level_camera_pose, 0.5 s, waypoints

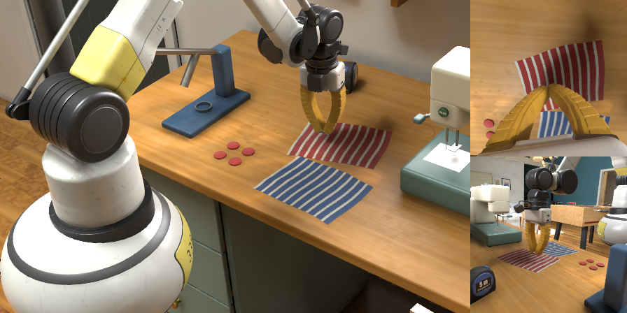R 103 964 1461, 0 100 0, 90 0 -44, 0. Camera 995, -6 57 82, 99 10 0
R526741615500600500590500456000

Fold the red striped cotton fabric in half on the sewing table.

R514741621500600500589500455026
